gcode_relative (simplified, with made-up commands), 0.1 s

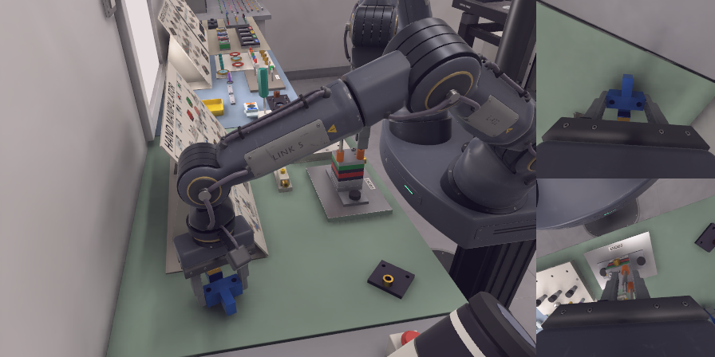R 307 65 924, 0 0 -100, 21 98 0, 24. L 621 314 818, 0 0 -100, 95 30 0, 62. Base. Camera 587 753 1323, -10 -82 -56, -99 14 -4

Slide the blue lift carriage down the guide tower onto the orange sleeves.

T1 G91 G1 X-0.5 Y-0.5 Z6.0 A0.0 B0.0 C9.6 S27.2
T2 G91 G1 X-14.8 Y-8.2 Z11.3 A0.0 B0.1 C10.2 S51.9
